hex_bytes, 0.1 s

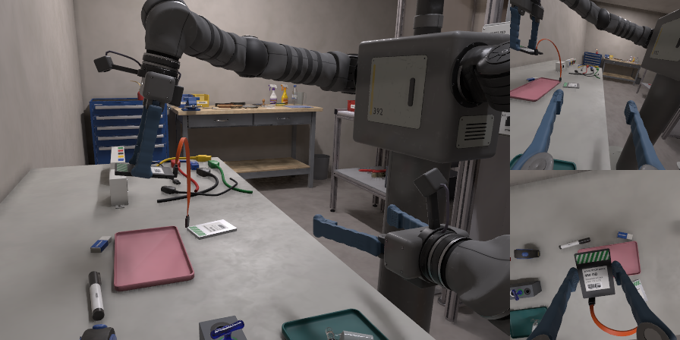R -205 158 688, -23 97 -8, -33 0 94, 68. L 164 223 577, -36 9 93, 93 1 36, 124. Camera 1215, 0 24 97, 100 -1 0

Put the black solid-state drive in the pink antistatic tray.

7D07FE8BB80080080086E800800800800800800000
